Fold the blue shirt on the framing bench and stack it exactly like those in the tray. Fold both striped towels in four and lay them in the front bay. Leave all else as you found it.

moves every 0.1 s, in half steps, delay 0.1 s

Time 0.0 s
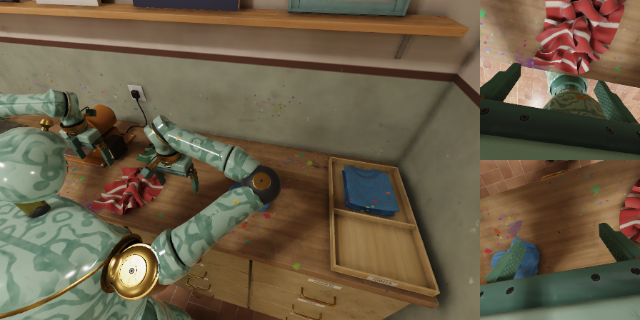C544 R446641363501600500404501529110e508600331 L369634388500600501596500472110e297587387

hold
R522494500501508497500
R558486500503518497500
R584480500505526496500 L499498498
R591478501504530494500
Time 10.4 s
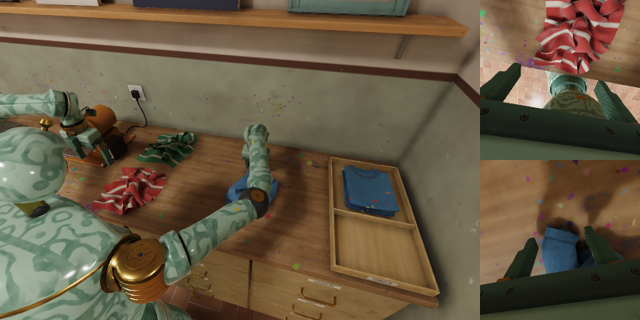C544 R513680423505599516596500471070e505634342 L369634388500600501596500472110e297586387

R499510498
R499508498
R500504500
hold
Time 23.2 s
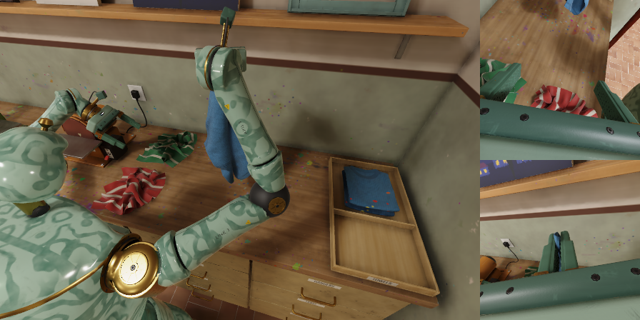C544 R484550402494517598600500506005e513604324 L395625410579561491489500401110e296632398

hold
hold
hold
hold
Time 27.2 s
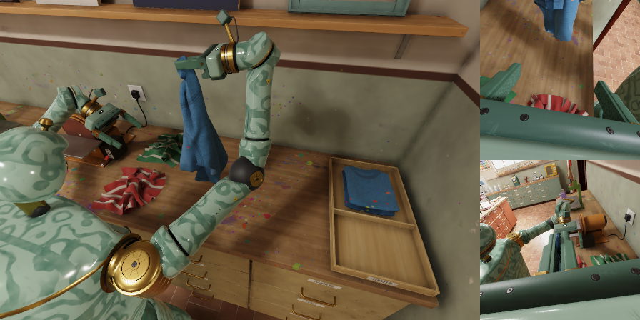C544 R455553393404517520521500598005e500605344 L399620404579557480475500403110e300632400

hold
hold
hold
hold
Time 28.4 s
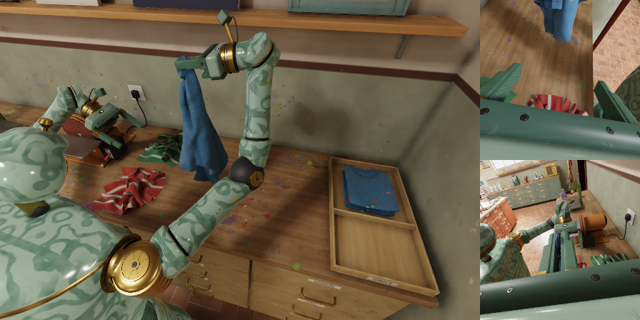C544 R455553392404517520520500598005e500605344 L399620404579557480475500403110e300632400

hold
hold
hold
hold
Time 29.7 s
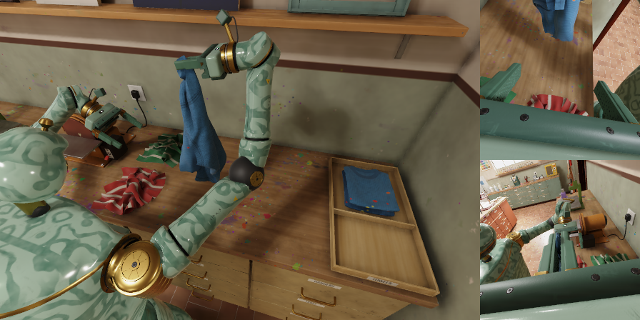C544 R455553392404517520520500598005e500605344 L399620404579557480475500403110e300632400

hold
hold
hold
hold
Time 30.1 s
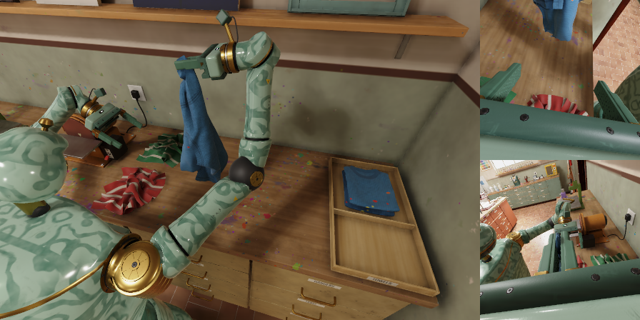C544 R455553392404517520520500598005e500605344 L399620404579557480475500403110e300632400

L533498497496510495487
L568498496493518488474
L585498497492522486500
R502500499 L585498497494522485486
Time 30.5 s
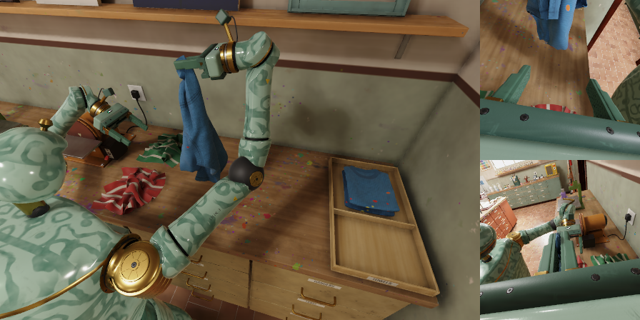C544 R455553392404517520520500598005e500605344 L408620404580552471467499406084e307634402

L582496494493522483500
L582498494493522483487
L583498496493522483500
L584496498491522484487
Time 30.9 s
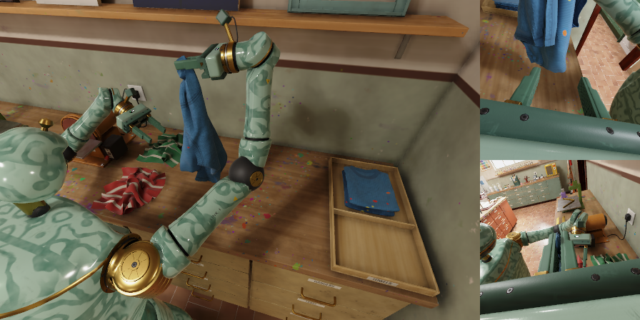C544 R455553392404517520520500598005e500605344 L425619403579542455451498413057e325637404

L582496499491522484500
L576496497494520485500
L549498497496512491500
L519498499
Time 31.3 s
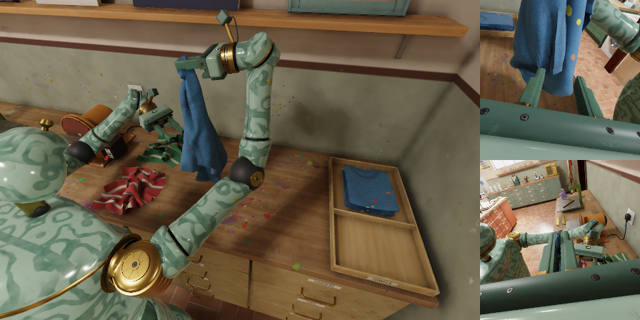C544 R455553392404517520520500598005e500605344 L440619403575532442439499421044e345638403

hold
hold
hold
hold
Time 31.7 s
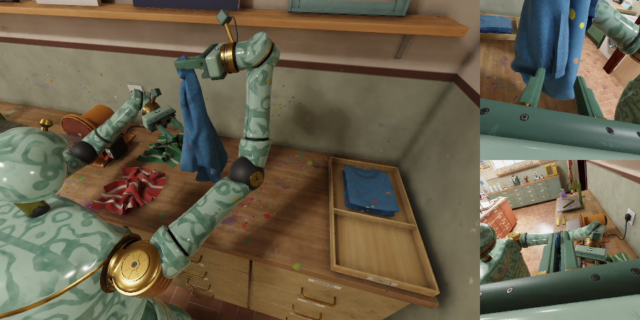C544 R455553392404517520520500598005e500605344 L442619403574531441438500422044e348637402

hold
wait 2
L499498498
L503500497500500500494
L522506485
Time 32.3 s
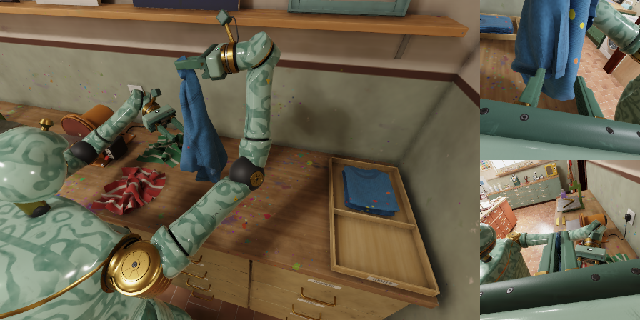C544 R455553392404517520520500598005e500605344 L442619403574531441438500422043e348637402

L540512471
L540512471
L526508479
L515506485
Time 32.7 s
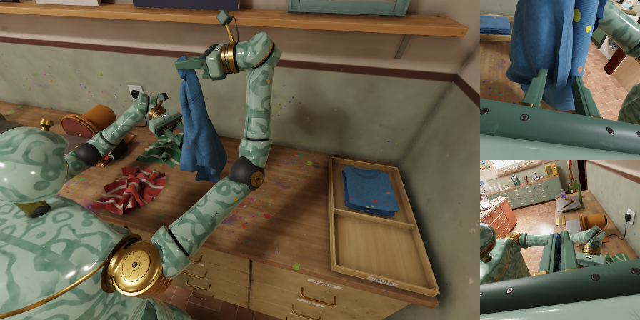C544 R456553392404517520520500598005e500605344 L449621398574531441438500422038e352638401

L514504486500500500497
L511504489
hold
hold
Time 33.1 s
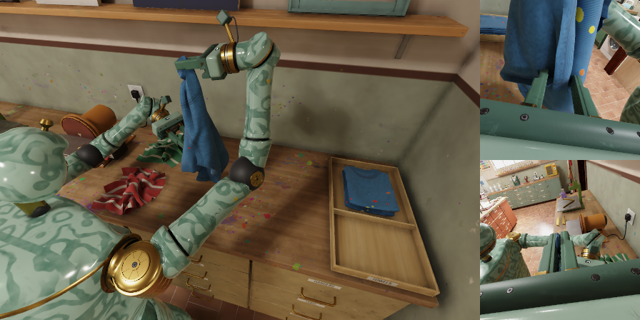C544 R456553392404517520520500598005e500605344 L452622396574531441438499422035e354639400

L497498499502500499490
L499498498
L501498497500500500497
hold
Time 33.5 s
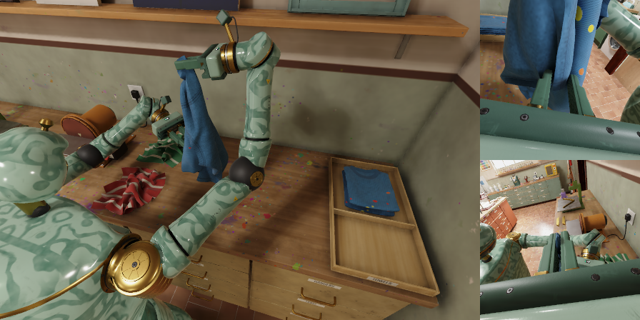C544 R455553392404517520520500598005e500605344 L452622396574531441438500422022e354639400

hold
L499498498500500500490
hold
hold
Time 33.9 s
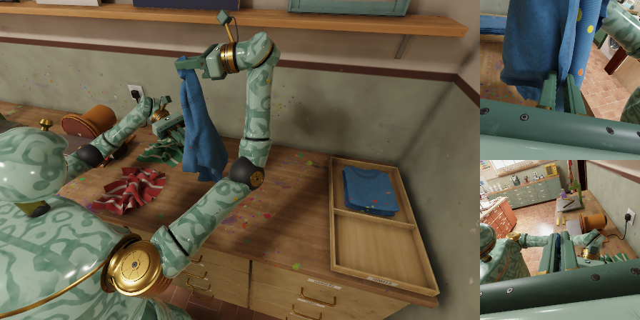C544 R455553392404517520520500598005e500605344 L452622396574531441438500422012e354639400

L499500498
L499500498500500500494
L499500498500500500494
hold
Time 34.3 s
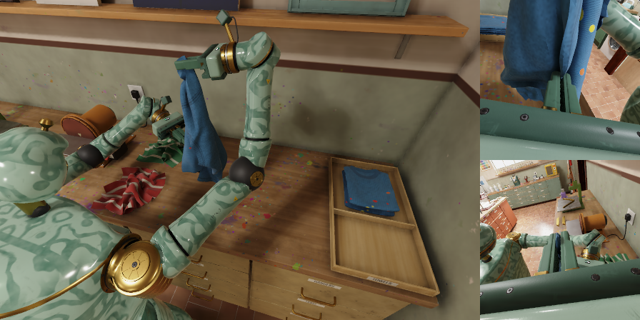C544 R455553392404517520520500598005e500605344 L452622396574531441438500422003e354639400

hold
hold
hold
hold
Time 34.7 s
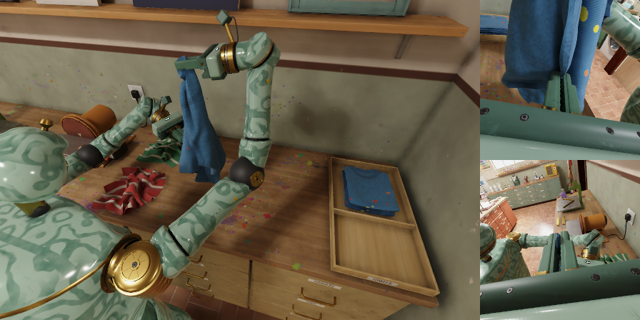C544 R455553392404517520520500598005e500605344 L452622396574531441438500422003e354639400

hold
hold
hold
hold
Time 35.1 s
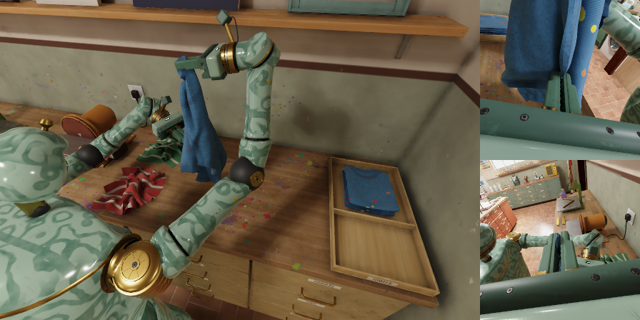C544 R455553392404517520520500598005e500605344 L452622396574531441438500422003e354639400

hold
hold
hold
hold
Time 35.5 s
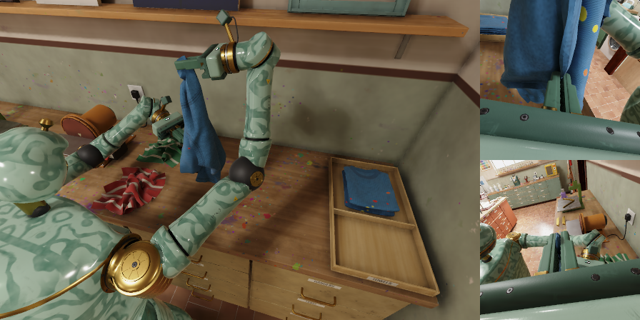C544 R455553392404517520520500598005e500605344 L452622396574531441438500422003e354639400

hold
hold
hold
hold
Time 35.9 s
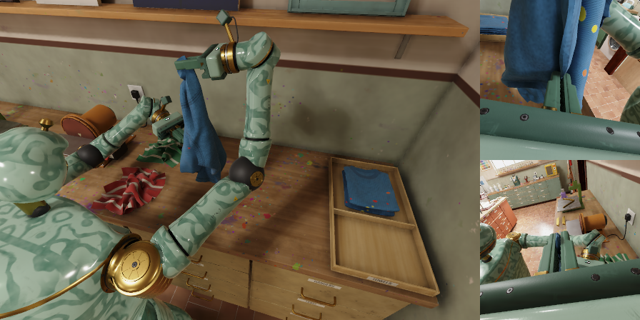C544 R455553392404517520520500598005e500605344 L452622396574531441438500422003e354639400

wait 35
R511504495 L492490501513502490500
R524508490500502500500 L484480502525502483500
R532508489500504500500 L480474504533502480500
R530508488500504500500 L480474504532504478500
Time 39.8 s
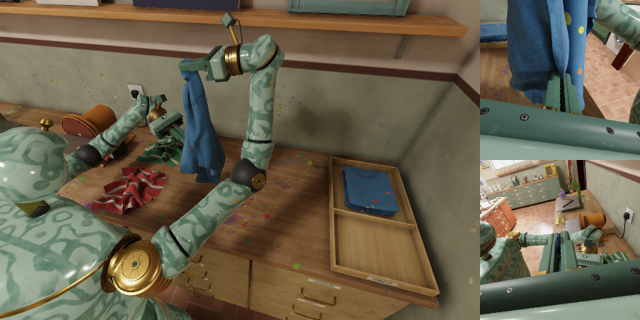C544 R459555392404517521521500598005e501606343 L450620396576532444437513423003e353640400

R530508488500504500500 L478474505532504478500
R530510490500504500500 L479476507532502478500
R530508490500504500500 L478474505532502478500
R530508488499504498500 L478474505533504480500
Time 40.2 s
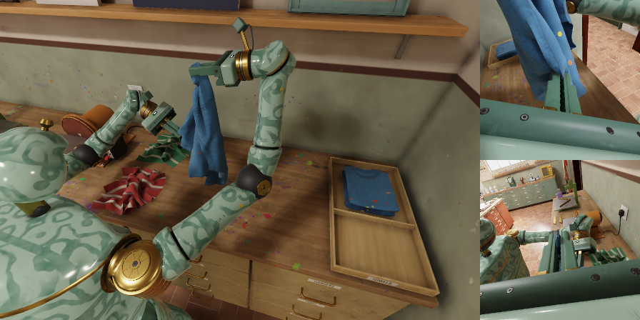C544 R465557390404517524524500597005e505608340 L446615398580533450440540431003e350640401

R530508488499504498500 L478474505531504481500
R530508490502504499500 L480476504530504479500
R529510490500504500500 L480476504532504478500
R529510490500504500500 L480474504533504480500
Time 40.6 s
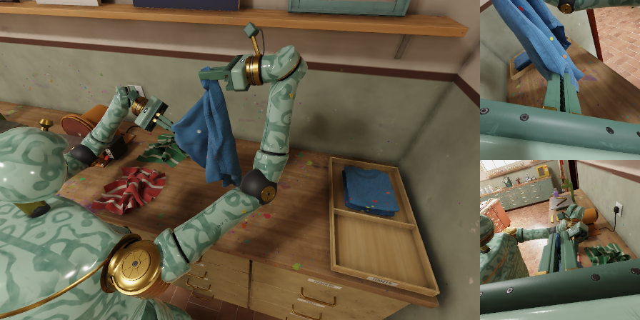C544 R472558388405517527527500596005e507609336 L441610399583532455446563444003e347640402

R524514490 L486472502534504482500
R520518490499502498500 L494470500533504486500
R517520493499502498500 L497470499534504488500
R517520493499504498500 L497470499535504490500
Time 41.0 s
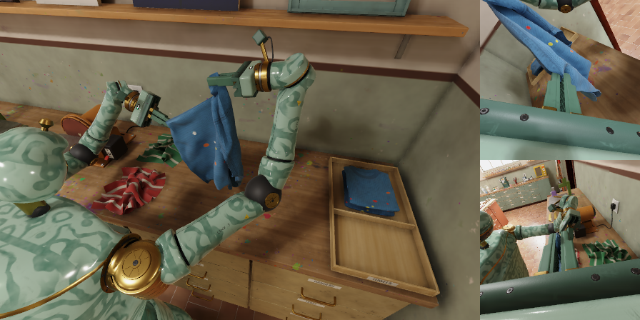C544 R476562386406518529529500596005e510611333 L439604400586533460452580464003e347639402

R517518493 L495470498536504487500
R516518491501502497500 L495468498536504487500
R517520493499502498500 L497468499534504488500
R515520494499504498500e507520491 L497468499534504488500
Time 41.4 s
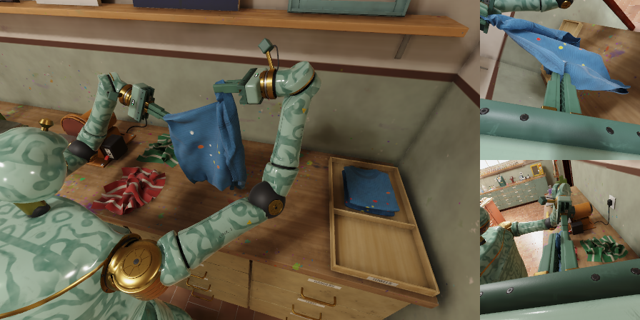C544 R480566385407519531531500595005e512614330 L438598400587535466459590487003e348635402

R517520493 L497470499536504487500
R517520493499502498500 L496470500537504489500
R517520493499502498500 L496470500535504490500
R515520494499504498500 L497468499534504488500
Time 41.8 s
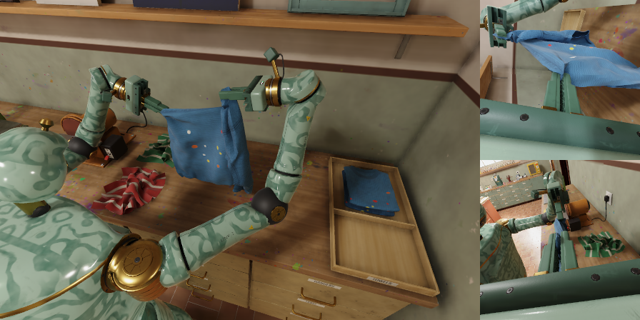C544 R484571384408520533533500594005e514617328 L438592400589536472466593512003e349631402

R517520493 L497468499534504488500
R517520493500502500500 L496468500534504488500
R517520493500502500500 L496468500536504487500
R515518494499504498500 L496470500534504488500
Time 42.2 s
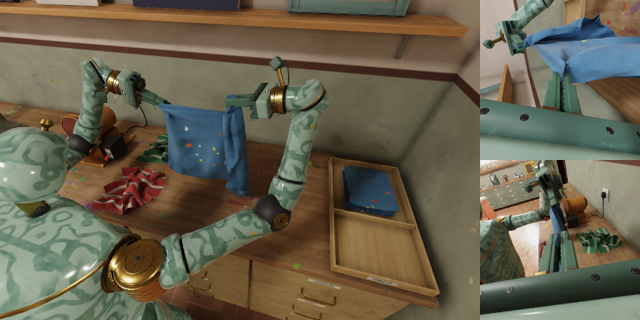C544 R487575383408520535535500594005e516620325 L437585400591535478474590536003e351627402

R508510494 L497480499521504493500
R503504497
L499498498
hold
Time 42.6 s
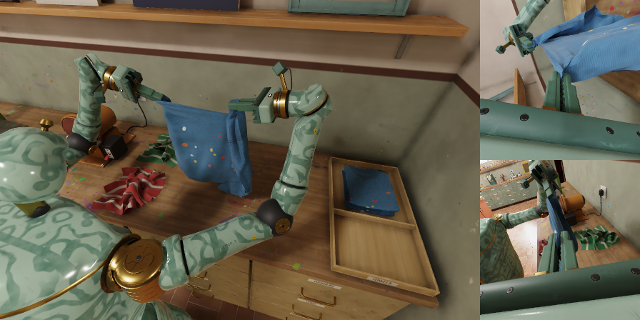C544 R489577382409521536537500593005e517622323 L437582401592534481478585548003e352625402

hold
hold
R499498498
hold
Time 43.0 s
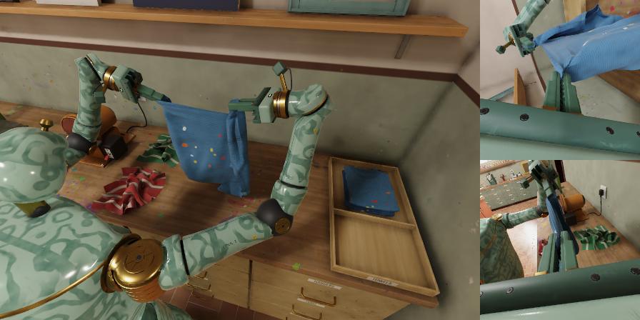C544 R489577382409521536537500593005e517622323 L437582400592534481478585547003e352625402

L499498498502500499500
R498506496 L498490496513502499500
R497516497499502498500 L500478496525504498500
R496522495499504498500 L500470494533504497500
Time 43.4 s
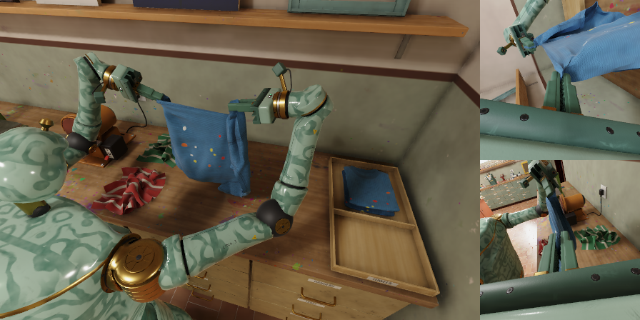C544 R489578382409521536537500593005e517622322 L437581400592535482479583552003e352625402

R496522495 L501468493536506498500
R496522495499502498500 L500470496536506498500
R497522497499502498500 L500470496536506498500
R495524498499504498500 L500470494538504497500
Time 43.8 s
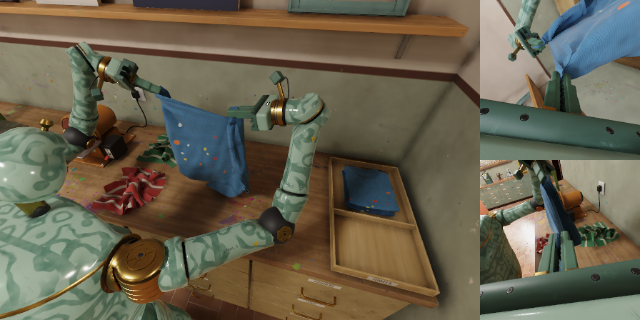C544 R488583382410522538539500592005e518626320 L438575400592538487482567572003e353618401

R496524495 L501468493538504497500
R496522495499502498500 L502468495535506496500
R497522497499502498500 L500468496535506496500
R495522498499504498500 L500470496536506498500
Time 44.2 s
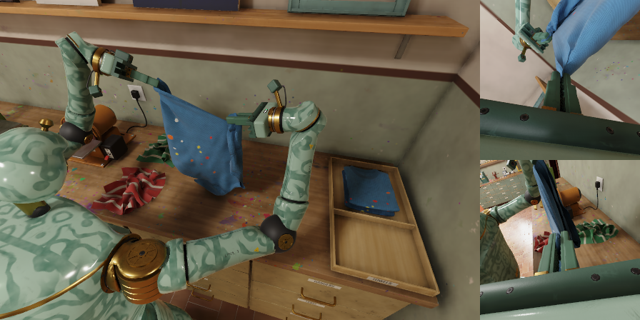C544 R487588382411524540541500591005e519630316 L438569399592539494486546588003e355612399

R496522495499504498500 L501468493536504498500
R495522493499502498500 L501468493536504498500
R496524495499502498500 L500468496535506496500
R497524497499504498500 L500468496535506496500
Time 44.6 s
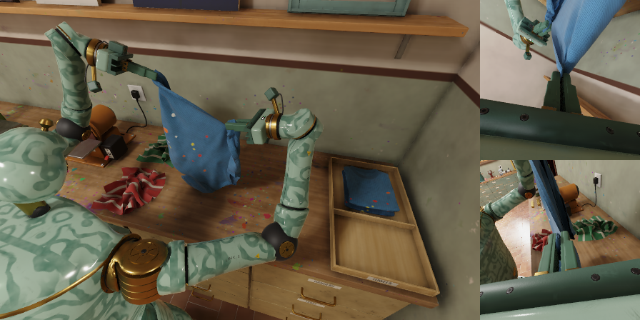C544 R486593381412525542543500590005e520633313 L439562398592539501490522597003e357607398

R497522497499504498525 L500468496533504497500
R500516496 L500476494523504499500
R503512497499500498540 L499490498511502500500
R504506498500500500530 L498498501
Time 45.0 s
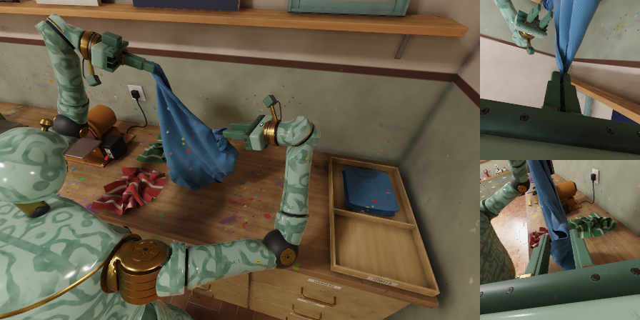C544 R486597380414526543545500589045e520636310 L439557397593538505494502600003e358602396

R506506498500500500520
R513506488500502500500 L499496498
R521508478500506500513 L499494498
R528510473500508500500 L499492498
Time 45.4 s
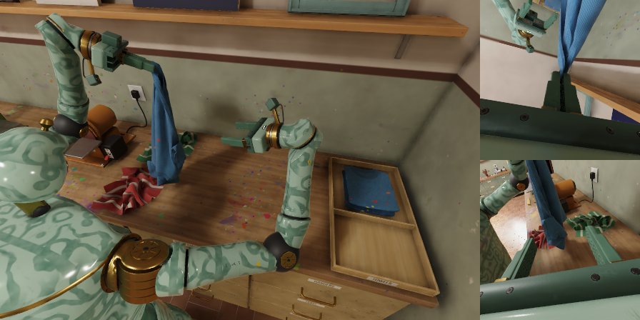C544 R488599379414526544546500589086e521637308 L439557398593538505493502600003e358602396

R530512473500508500513 L498490496
R530512473500508500500 L499490498
R530510473499508498500e503500460 L499490498
R520506481
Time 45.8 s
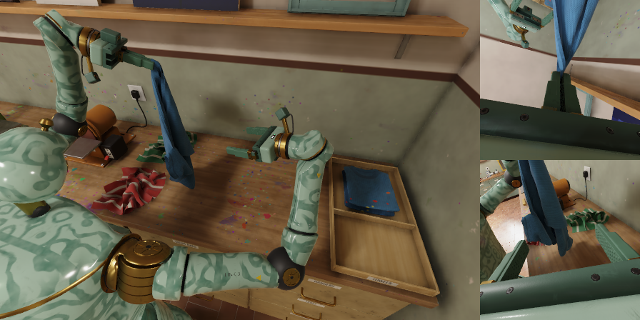C544 R495601374417525549551500586100e522637298 L439555397593538505493502600003e358600395

hold
hold
hold
hold
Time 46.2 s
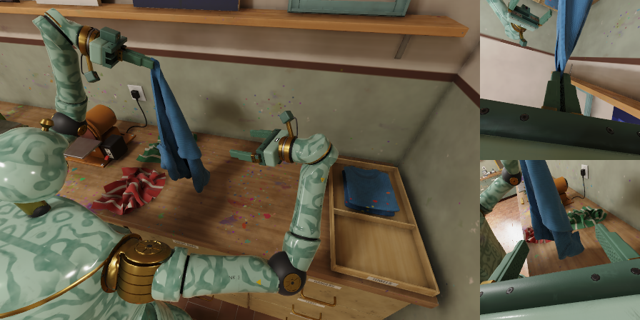C544 R496602373418526550552500585100e522637295 L439555397593538505493502600003e359600395

hold
hold
hold
hold
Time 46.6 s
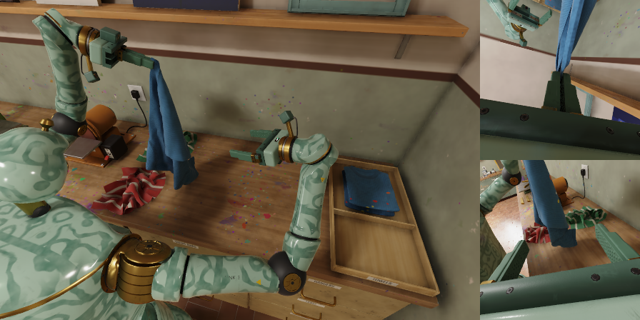C544 R496602372418526550552500585100e522637295 L439555397593538505493502600003e359600395

hold
hold
hold
hold
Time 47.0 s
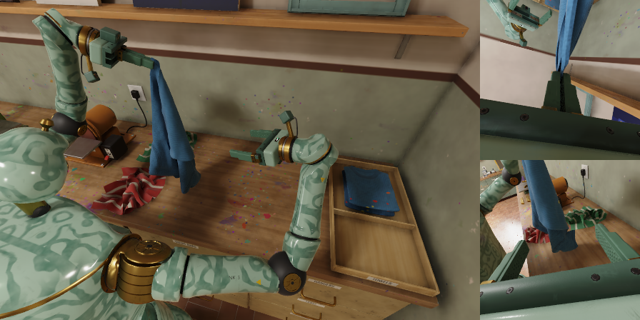C544 R496602372418526550552500585100e522637295 L439555397593538505493502600003e359600395

hold
hold
hold
hold
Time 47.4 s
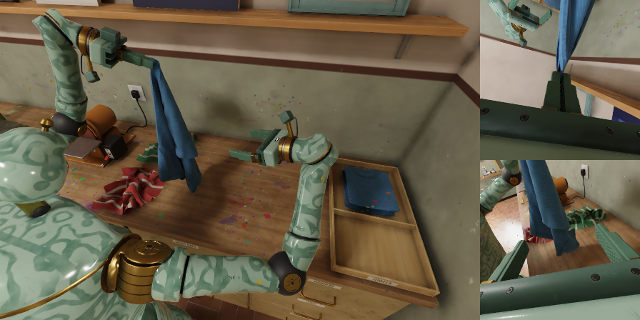C544 R496602372418526550552500585100e522637295 L439555397593538505493502600003e359600395

hold
hold
hold
hold
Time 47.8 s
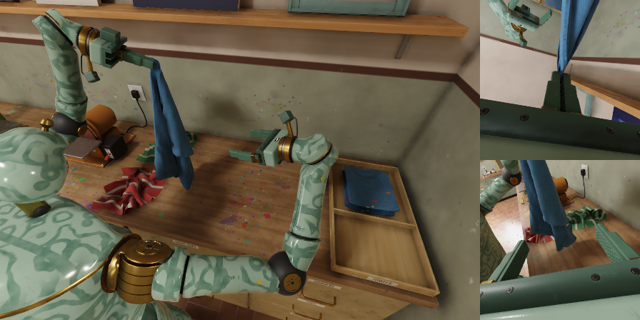C544 R496602372418526550552500585100e522637295 L439555397593538505493502600003e359600395

hold
hold
hold
hold
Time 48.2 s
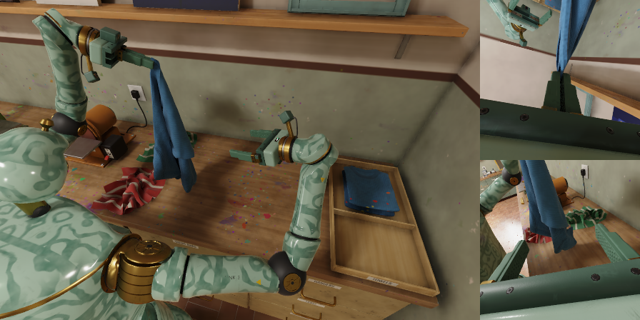C544 R496602372418526550552500585100e522637295 L439555397593538505493502600003e359600395

hold
hold
hold
hold
